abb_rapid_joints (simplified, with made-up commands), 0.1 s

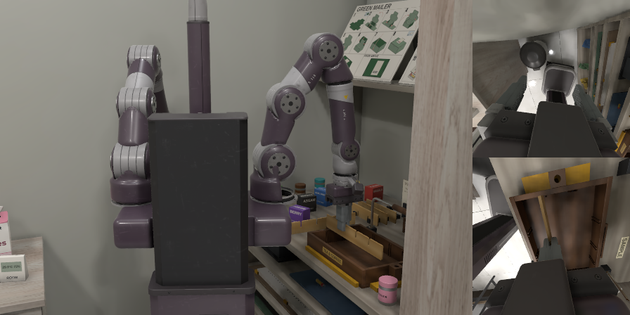R joints 82 11 14 147 -4 8 -98, 86 -390 93, -1 -1 -100, 35 -94 0, 3. L joints -4 24 10 110 0 37 4, 430 162 133, 0 0 -100, 0 -100 0, 94. Torso joints 722. Base. Camera -1270 -67 605, 97 -2 -22, -2 -100 -1
T_ROB_R: MoveAbsJ [82.2,11.1,13.7,147.2,-4.4,7.7,-98.5], v10, fine, tool0;
T_ROB_R: g_MoveTo 2.8;
T_ROB_L: MoveAbsJ [-4.0,24.0,9.6,109.7,0.0,36.8,4.0], v10, fine, tool0;
T_ROB_L: g_MoveTo 94.0;
Set_torso [721.8];
Set_base [0.0,0.0,0.0];

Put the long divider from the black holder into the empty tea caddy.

T_ROB_R: MoveAbsJ [82.5,12.2,14.7,146.6,-5.5,6.3,-97.2], v50, fine, tool0;
T_ROB_R: g_MoveTo 0.0;
T_ROB_L: MoveAbsJ [-4.0,24.0,9.7,109.7,0.0,36.7,4.0], v10, fine, tool0;
Set_base [-0.1,0.1,0.0];
